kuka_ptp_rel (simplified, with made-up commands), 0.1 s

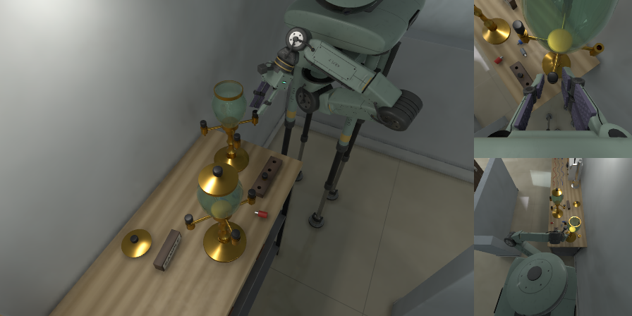R joints -72 111 29 139 56 89 -59, 481 -95 246, 47 -24 -85, -45 -89 0, 32. Torso joints 604. Base. Camera 1170 336 922, -52 -40 -76, -60 80 -1

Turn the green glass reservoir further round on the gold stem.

PTP_REL {A1 0.35, A2 0.80, A3 -1.49, A4 -1.82, A5 -1.03, A6 1.16, A7 1.25}
GRIP(71.6)
